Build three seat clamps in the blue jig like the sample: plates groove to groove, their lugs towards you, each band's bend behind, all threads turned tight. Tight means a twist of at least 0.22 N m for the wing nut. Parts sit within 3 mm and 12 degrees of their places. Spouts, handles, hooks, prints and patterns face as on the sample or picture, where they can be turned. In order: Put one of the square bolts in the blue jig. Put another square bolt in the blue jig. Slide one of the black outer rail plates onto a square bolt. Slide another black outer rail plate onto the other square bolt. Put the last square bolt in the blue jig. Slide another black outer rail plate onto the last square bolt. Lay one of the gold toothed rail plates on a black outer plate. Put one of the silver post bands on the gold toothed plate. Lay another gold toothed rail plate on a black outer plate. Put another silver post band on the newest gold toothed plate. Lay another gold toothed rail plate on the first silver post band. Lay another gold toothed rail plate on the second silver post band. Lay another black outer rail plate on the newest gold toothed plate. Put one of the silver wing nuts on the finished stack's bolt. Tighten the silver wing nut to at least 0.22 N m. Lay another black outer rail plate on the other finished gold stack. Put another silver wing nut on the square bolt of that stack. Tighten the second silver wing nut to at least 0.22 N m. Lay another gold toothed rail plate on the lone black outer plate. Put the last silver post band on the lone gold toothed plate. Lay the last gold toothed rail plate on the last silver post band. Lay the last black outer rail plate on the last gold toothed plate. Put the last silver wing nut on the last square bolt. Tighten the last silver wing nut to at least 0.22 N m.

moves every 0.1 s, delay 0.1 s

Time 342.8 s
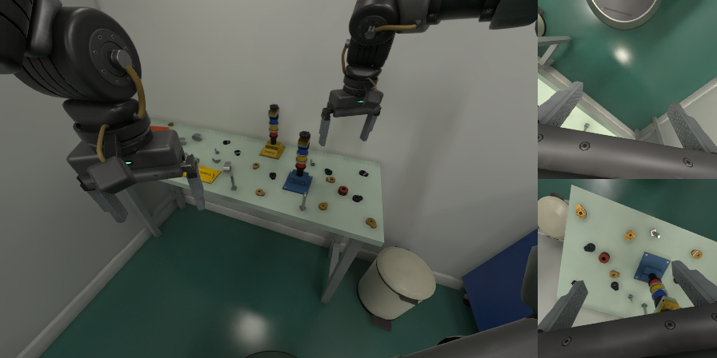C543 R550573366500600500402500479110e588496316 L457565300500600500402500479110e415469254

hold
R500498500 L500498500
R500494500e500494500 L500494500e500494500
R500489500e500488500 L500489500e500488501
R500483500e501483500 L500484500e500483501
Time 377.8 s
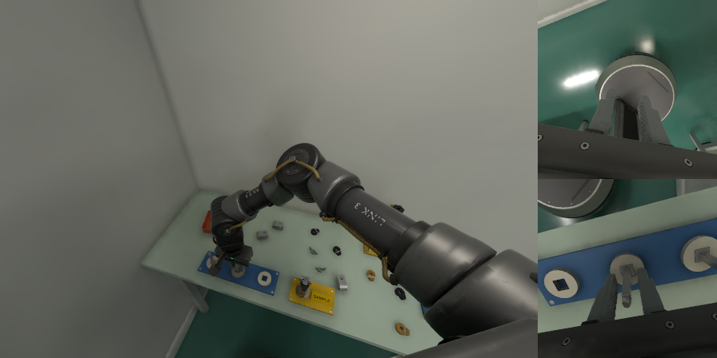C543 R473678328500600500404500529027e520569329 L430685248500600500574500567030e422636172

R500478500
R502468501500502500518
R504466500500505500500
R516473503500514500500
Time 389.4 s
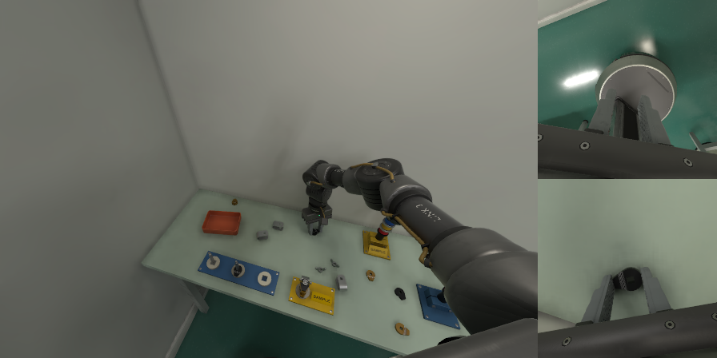C543 R549686370506598483405500470035e568584336 L430686248500600500574500567030e422636172

R491479497500482500500
R476476492500467500500
R462479486500452500500e481475507
R455483484500445500500e471476506
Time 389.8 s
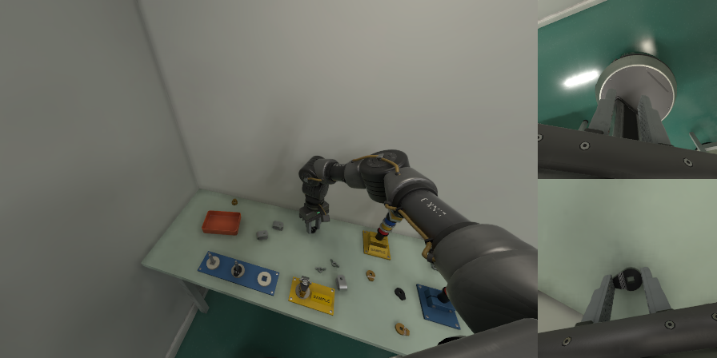C543 R544680368510598485417500444035e568577338 L429686248500600500574500567030e421636171

R453488484500445500500e467480503
R452489485500444500500e464483501
R453490485500445500500e463482499
R451489485500445500500e461482497
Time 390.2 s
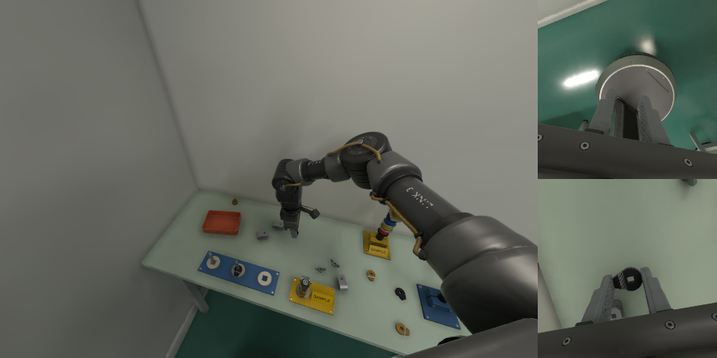C543 R524673361517598498487500401035e555568340 L430685248500600500574500567030e422636172

R451489484500444500500e469491496
R450489484500444500500e476498495
R451490484500445500500
R450490484500445500500
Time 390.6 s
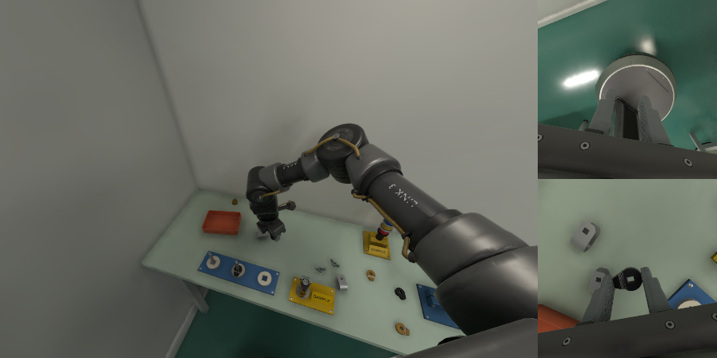C543 R502669354513598512567500425035e541563338 L430685248500600500574500567030e422636172

R450490484500445500500e477493493
R449489482500444500500
R449489482500444501500e479496493
R449489482500444501500e481499492 Le503498499
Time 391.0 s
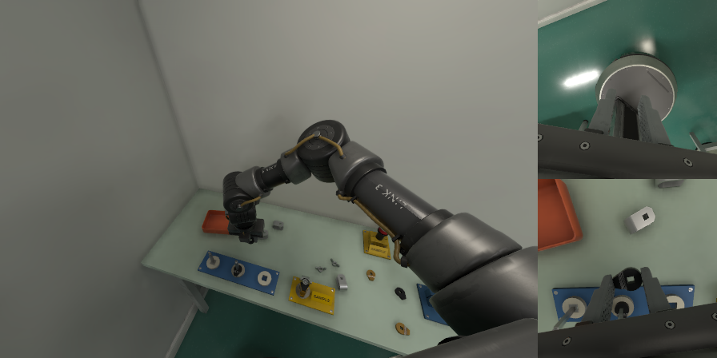C543 R480664347500598518600500500035e529559334 L430685248500600500574500567030e422636172

R451491481500445500500e480500490
R451493481500445500500e476503488 Le502498500
R454498481500448501500e474503487
R466505486500460501500e480509489
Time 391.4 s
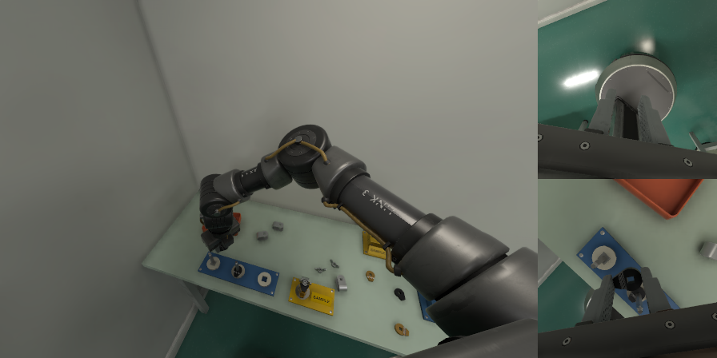C543 R457661338487598512566500575035e518560330 L430686248500600500574500567030e422636172

R481510493500475500500e488515492
R494510498500488500500e495512496
R500504500e499503499
hold
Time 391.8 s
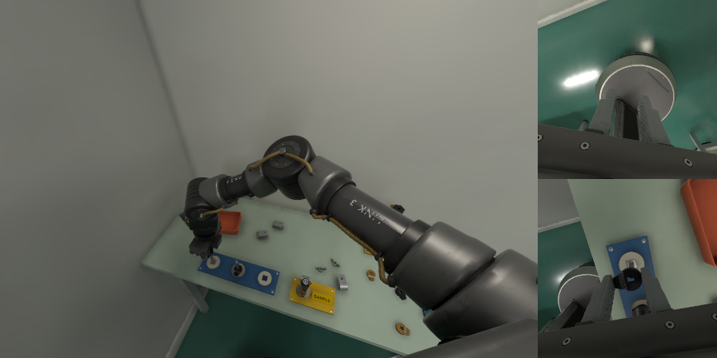C543 R448663334483598505529500596035e513563326 L430685248500600500574500567030e422636172

hold
R500501500500500500500
R500503500
R501504500
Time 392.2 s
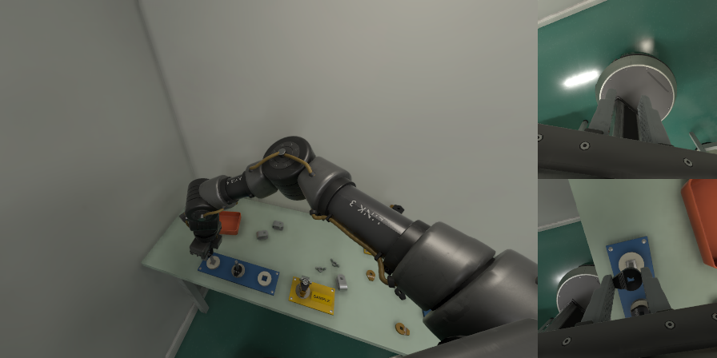C543 R448664334483598505529500596035e513564326 L430685248500600500574500567030e422636172

R501505499
R500507499
R499510500e501512498
R500514500e502518498
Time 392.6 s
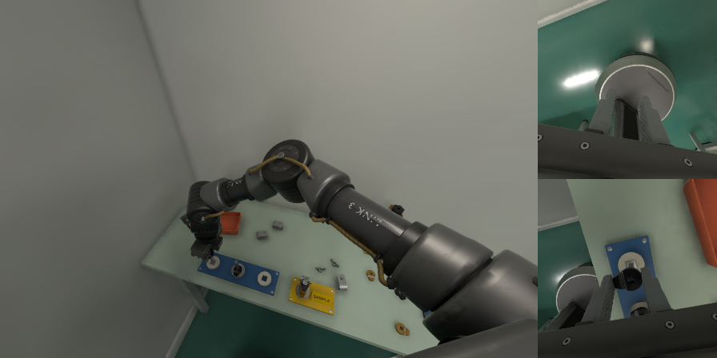C543 R448667334483598505529500596035e512567325 L430685248500600500574500567030e422636172

R501519500
R500522500
R499522500
R500519500e501521494
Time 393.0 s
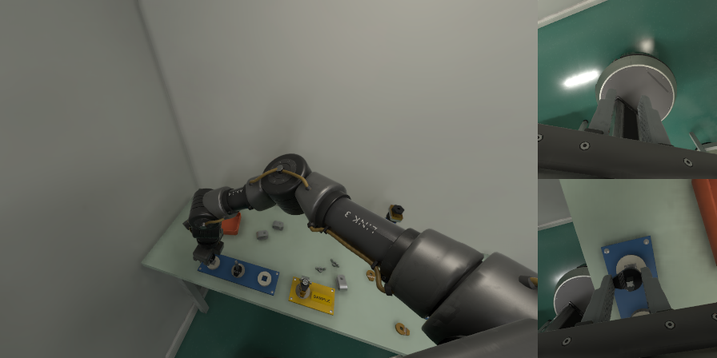C543 R448674334483598505529500596035e511573323 L430685248500600500574500567030e422636171

R500515500e503521495
R501511500e503515496
R501506500e502509498
hold
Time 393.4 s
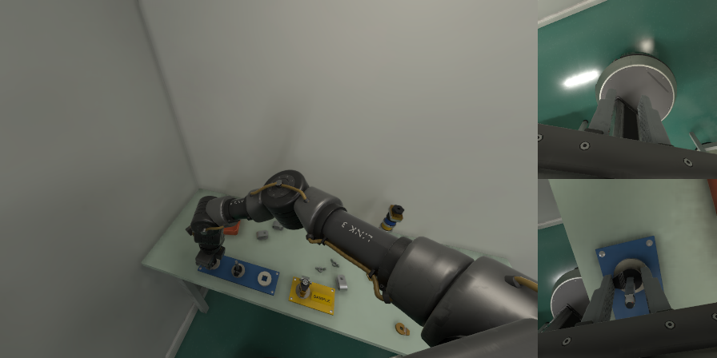C543 R448681334483598505529500596035e512582321 L430685248500600500574500567030e422636171

hold
hold
R500500500500500500514
hold
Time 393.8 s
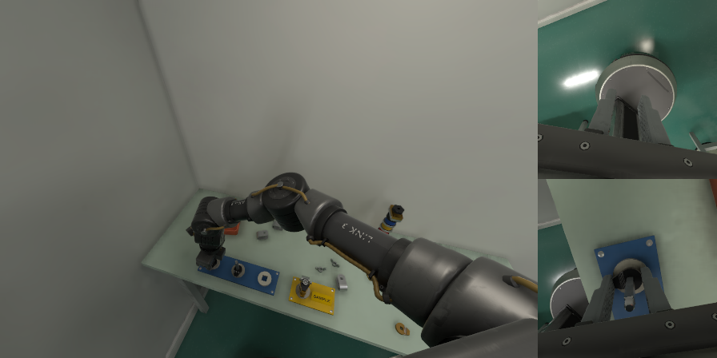C543 R448682334483598505529500596035e512582321 L430685248500600500574500567030e422636172

hold
hold
R500497500
R500484500
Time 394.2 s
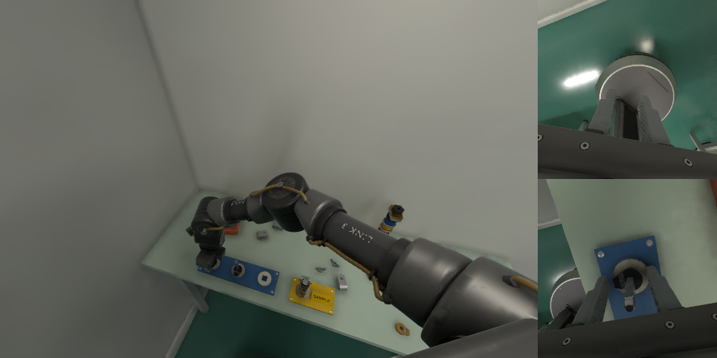C543 R448682334483598505529500596049e512583321 L430685248500600500574500567030e422636172

R501469500500500500479
R502458500500502500500
R507456499500506500500
R525468495500516500500
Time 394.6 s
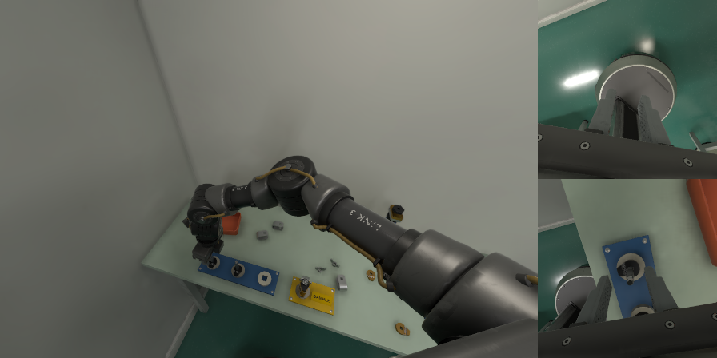C543 R448667334483598506531500595037e515574325 L430685248500600500574500567030e422636172

R544483492500526500500
R557493490500532501500
R564498489500536501500e547504516
R566500488499537500500e540494513
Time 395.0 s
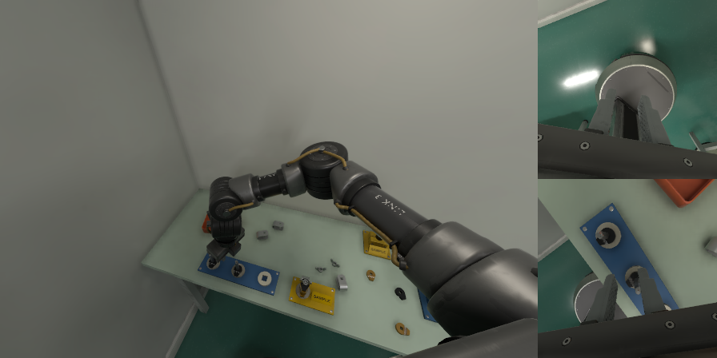C543 R468660330485598513566500575028e531571334 L430685248500600500574500567030e422636171

R566500487499537499500e533484511
R566501487500537499500e529482509
R566501487500537500500e527485506
R568501487500537500500e527486505
